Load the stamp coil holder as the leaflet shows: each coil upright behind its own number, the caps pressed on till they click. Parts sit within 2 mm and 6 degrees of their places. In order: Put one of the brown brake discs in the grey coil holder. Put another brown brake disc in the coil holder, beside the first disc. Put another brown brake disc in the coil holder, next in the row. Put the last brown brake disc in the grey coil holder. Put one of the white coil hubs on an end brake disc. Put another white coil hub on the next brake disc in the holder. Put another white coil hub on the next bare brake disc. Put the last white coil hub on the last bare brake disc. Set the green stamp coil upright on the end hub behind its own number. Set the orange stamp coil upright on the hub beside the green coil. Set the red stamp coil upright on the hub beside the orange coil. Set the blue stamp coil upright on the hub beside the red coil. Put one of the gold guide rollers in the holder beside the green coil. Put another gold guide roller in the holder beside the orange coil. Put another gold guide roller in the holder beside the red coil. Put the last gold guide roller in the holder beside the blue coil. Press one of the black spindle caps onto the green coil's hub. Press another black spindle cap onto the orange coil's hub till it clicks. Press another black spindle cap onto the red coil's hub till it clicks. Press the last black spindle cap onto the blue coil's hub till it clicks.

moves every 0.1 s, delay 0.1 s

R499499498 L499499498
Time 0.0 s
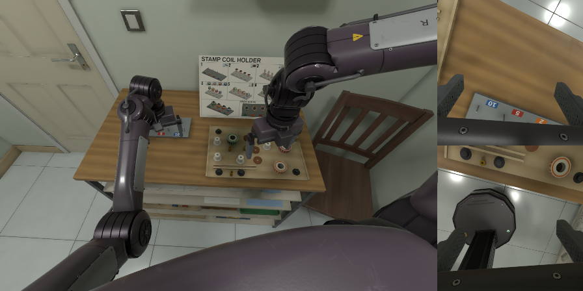C554 R536614325500600500596500528110e598514298 L450637355500600500404500472110e450609269 E484554

L499499499501500500500
L497496502503500501500
L495492506506500503500
L493486511509500505500
L491480516513500506500e491498503
L491473519517501507500e490498503
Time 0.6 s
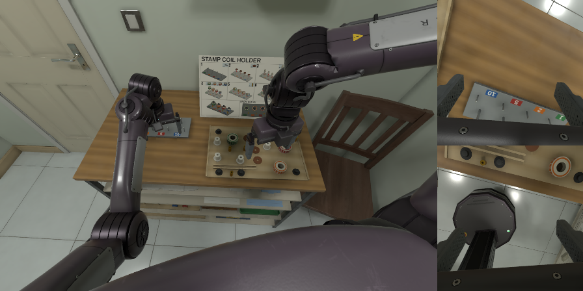C554 R535614325500600500596500528110e598514298 L449634358496600508404498472110e448609268 E484554

R500499499 L493467520521502507500e486498502
L498460521524504507500e482498501
L507452522526510509500e477496503
L521447522526520513500e472491507
L533451518522529518500
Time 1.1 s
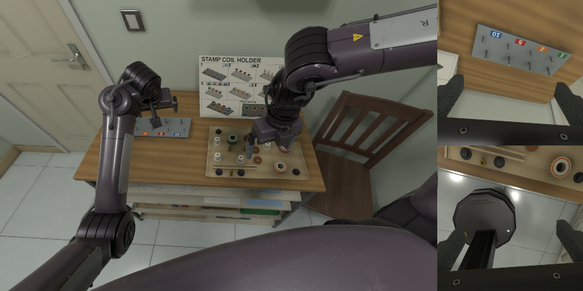C554 R536614325500600500596500528110e598514298 L448614370484586548403494478110e439609269 E484554

L540461512517534522500
L544474505513537525500
L545487496510539527500
L543502487507539528500e464475507
L537518478503539529500e463472505
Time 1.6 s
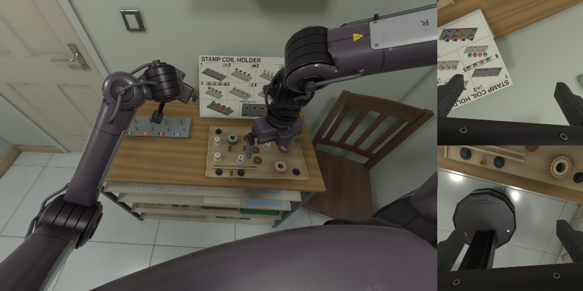C554 R536614325500600500596500528110e598514298 L470597376496562579418453532110e423600273 E484554

L527533470499538529500e465472502
L515545463495536528500e467473499
L501554457491534527500e469473497
L488559451487532525500e471472495
L475560447484528523500e473473493
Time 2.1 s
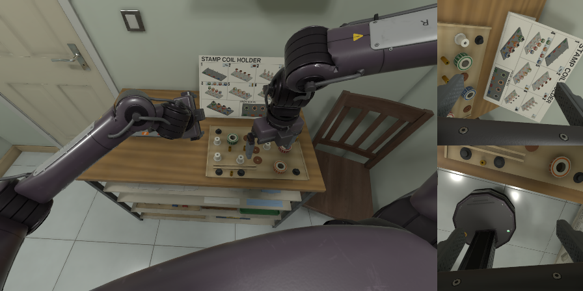C554 R536614326500600500596500528110e598514298 L482616359516568571489430570110e404585274 E484554

L465557444482525521500e476474491
L458551442481522518500e479475490
L455544442480519515500e480478489
L455537443480515513500e483482489
L458529446482512510500e486483489
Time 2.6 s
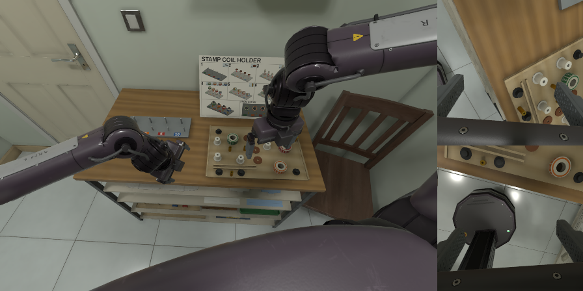C554 R536614326500600500596500528110e598514298 L464646329511592537545462581110e391572268 E484554

L462522449483510508500e488485490
L467516455485508506500e491487492
L473511463487505504500e493491493
L480507472490503503500e495494495
L487504480493503502500e498495498
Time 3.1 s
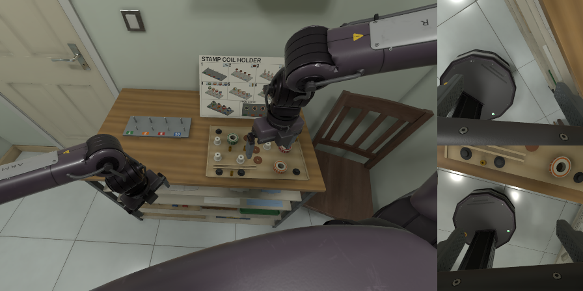C554 R536614326500600500596500528110e598514298 L444657303502600507562494578110e384564262 E484554

L494502490
L498501496
hold
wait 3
L501499499
hold
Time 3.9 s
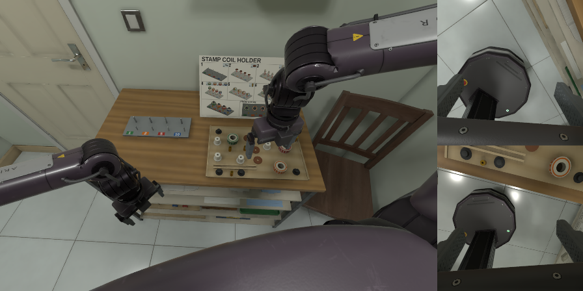C554 R536614326500600500596500528110e598514298 L440659298500600500564500577110e383563261 E484554

hold
L500499499
B501500497
B504499489
L500499499 B507498479
B511498468
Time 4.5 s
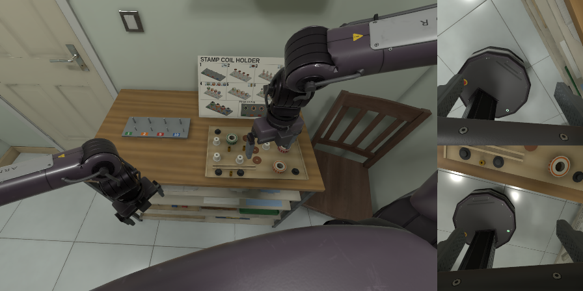C554 R536614326500600500596500528110e599514299 L441659298500600500564499577110e383563262 E484554

B514497459
B517496451
B520495443
B522495436
B523494431
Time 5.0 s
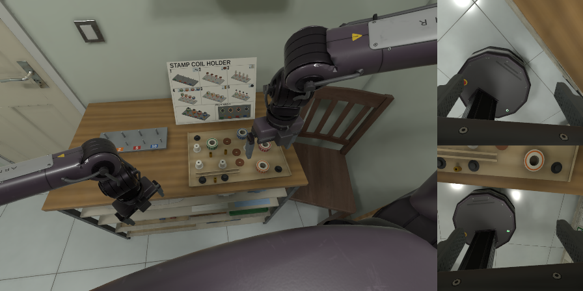C554 R536614326500600500596500528110e599514299 L441659298500600500564499577110e383563261 E484554

B525493427
B526493423
B527493421
B527493421
B526493422
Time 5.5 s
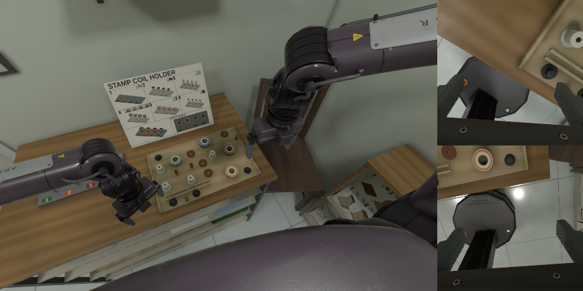C554 R536614326500600500596500528110e599514298 L441659298500600500564500577110e383563261 E484554

B525493424
B525494427
B523494432
B521495438
B519495445
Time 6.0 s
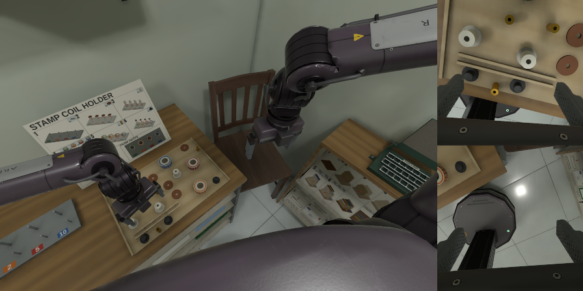C554 R536614325500600500596500528110e599514298 L441659298500600500564500577110e383563260 E484554

B516496452
B513497461
B510498471
L499500498500500500500 B507499481
B503500491
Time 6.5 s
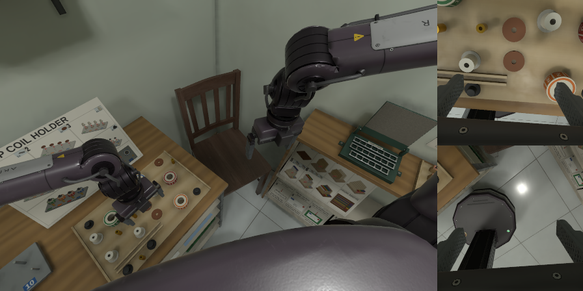C554 R536614325500600500596500528110e598514298 L441659297500600500564500577110e382563260 E484554

hold
L499499498
hold
hold
hold
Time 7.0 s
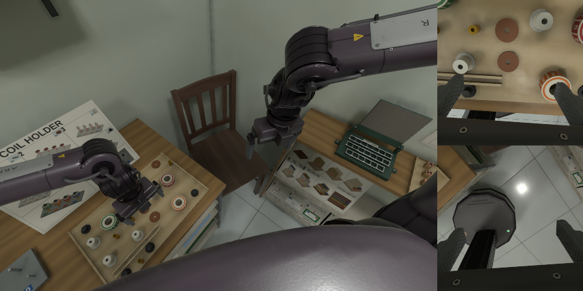C554 R536614326500600500596500528110e599514299 L441659298500600500564500577110e383563261 E484554

E503500
E519500
E545501
E577502
E608502
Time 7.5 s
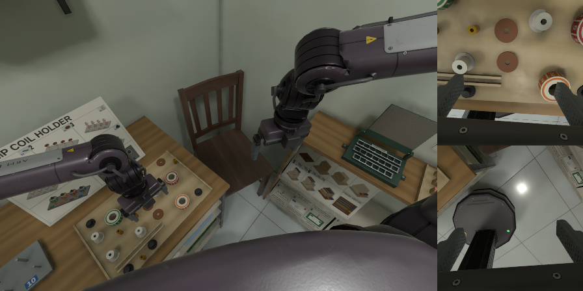C554 R542614323500600500598500521110e603514291 L446659302500600500569500572110e385563269 E488554

E632503
E648503
E654503
E650503
E637503
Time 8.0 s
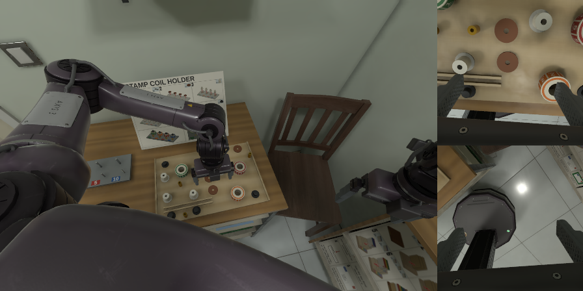C555 R590614275500600500589500454110e616514212 L503659321500600500599500511110e435563335 E528555

E614503
E583502
E549501
hold
hold
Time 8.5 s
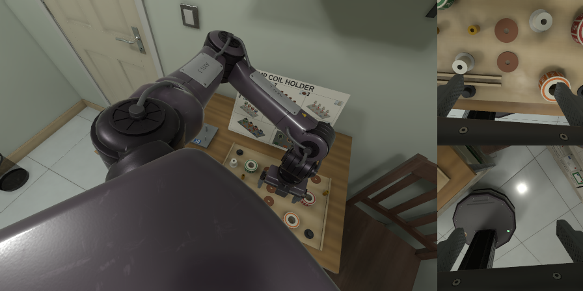C556 R598614218500600500548500412110e585514151 L551658305500600500589500454110e503563354 E561556

hold
hold
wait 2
E498500
E482501
E453502
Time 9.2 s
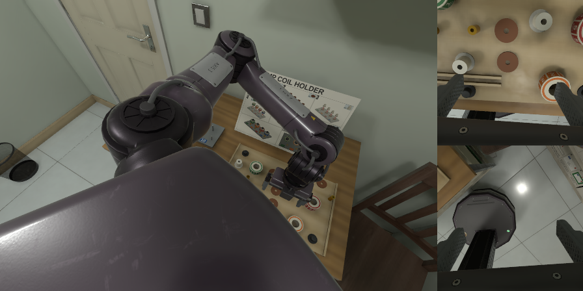C556 R598614216500600500546500411110e583514149 L553658304500600500588500452110e505563354 E563556

E419504
E393505
E383506
E391505
E416504
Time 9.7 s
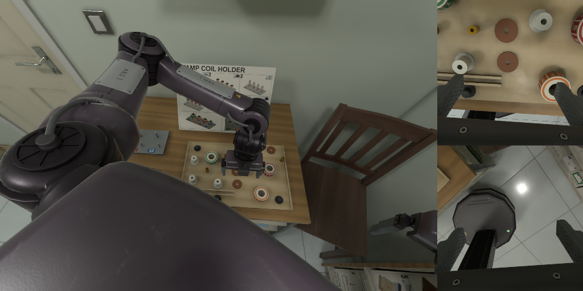C557 R595613263500600500582500442110e613513197 L514658320500600500600500498110e449562343 E535557

hold
hold
hold
hold
hold
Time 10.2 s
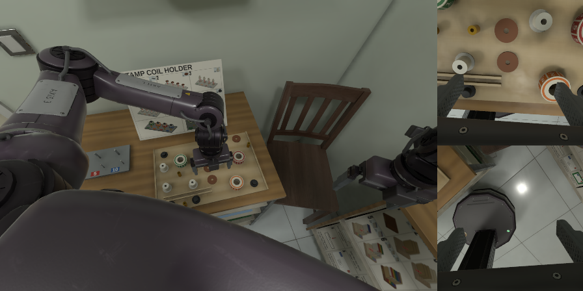C558 R586613284500600500593500462110e618513224 L494658322500600500598500521110e426562329 E522558

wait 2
L498509499500500500460
L498520498500500500460
L498526498500499500460
L497526499
L497520499
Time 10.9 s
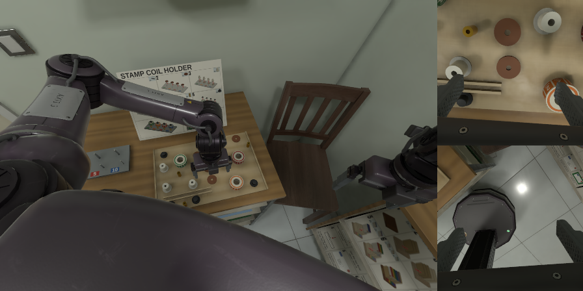C558 R586613284500600500593500462110e618513224 L493667321500600500598500521103e427566328 E522558

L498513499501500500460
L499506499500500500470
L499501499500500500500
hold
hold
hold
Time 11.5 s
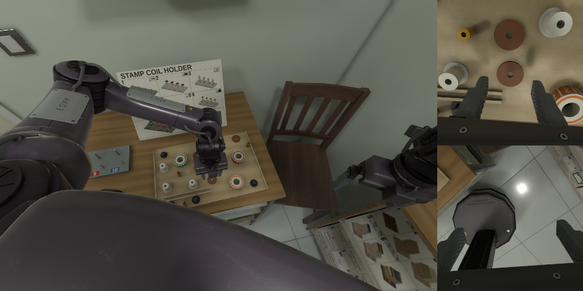C558 R586613284500600500593500462110e618513224 L493672321500600500598500522051e427569328 E522558

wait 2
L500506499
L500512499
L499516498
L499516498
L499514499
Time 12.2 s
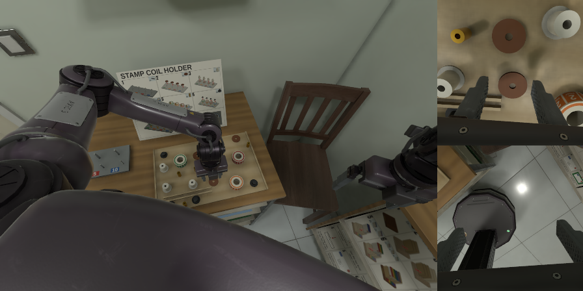C558 R586613284500600500593500462110e618513224 L493677321499600500598501522051e428571327 E522558

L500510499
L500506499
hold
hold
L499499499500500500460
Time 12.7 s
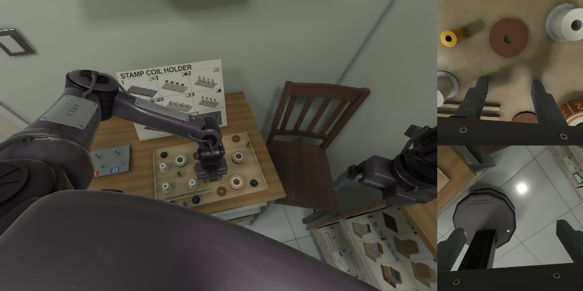C558 R586613284500600500593500462110e618513224 L493681321500600500598500522051e429574327 E522558

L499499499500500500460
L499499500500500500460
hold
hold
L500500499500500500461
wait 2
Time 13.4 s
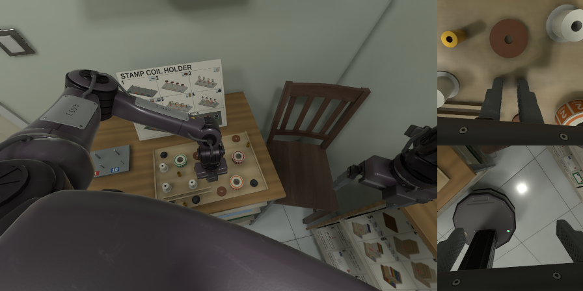C558 R586613284500600500593500462110e618513224 L493681321499600500598501522011e429574327 E522558

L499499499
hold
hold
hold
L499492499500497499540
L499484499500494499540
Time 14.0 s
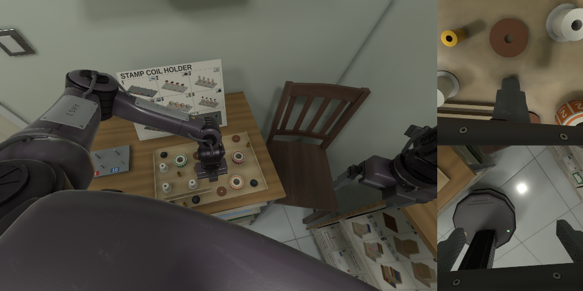C558 R586613284500600500593500462110e618513224 L493681321499600500598501522000e429574327 E522558

L500482499500489500540e499492502
L501485498500485500540
L502487496500483500540
L502488496500482501540
L503489495500482500531
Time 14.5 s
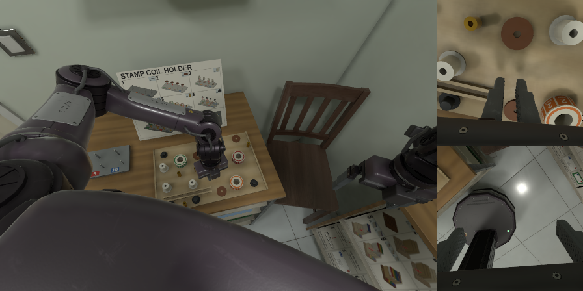C558 R586613284500600500593500462110e618513224 L493673320500600500590500543020e427571327 E522558

L503490493500483500500
L504492492500483500500
L506495491500482500500
L506497490500482500500
L506498489500483500500
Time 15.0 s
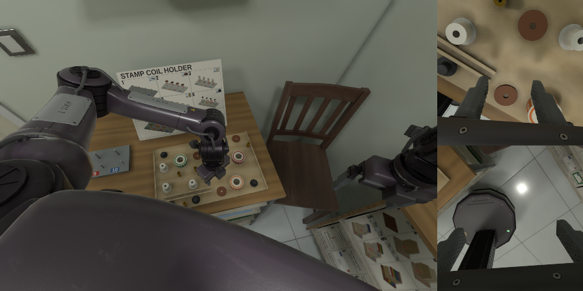C558 R586613284500600500593500462110e618513224 L496669317500600500571500571051e428572327 E522558

L507499489500483500500
L508499489500483500500
L507501488500484500500e512504501
L508502487500486500500
L506505490500492500500
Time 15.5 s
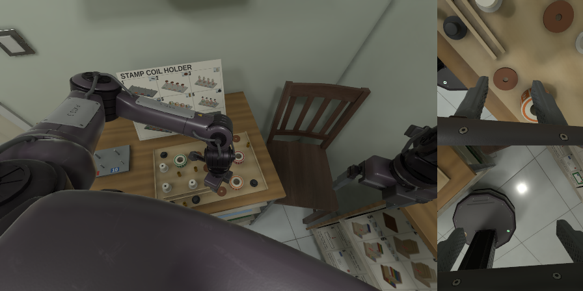C558 R586613284500600500593500462110e618513224 L500669311500600500544500590051e432575327 E522558

L503508494
hold
L499501499
hold
hold
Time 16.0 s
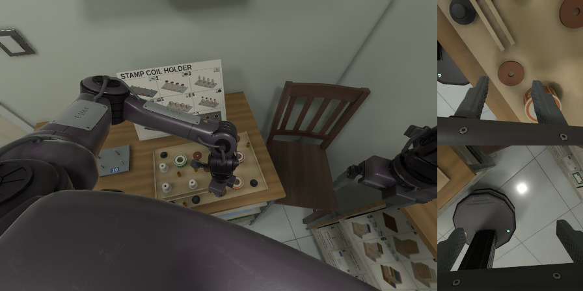C558 R586613284500600500593500462110e618513224 L502671309500600500538500593051e435577327 E522558

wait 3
L499506499
L500513499
L500517500
L500517500
L500515499
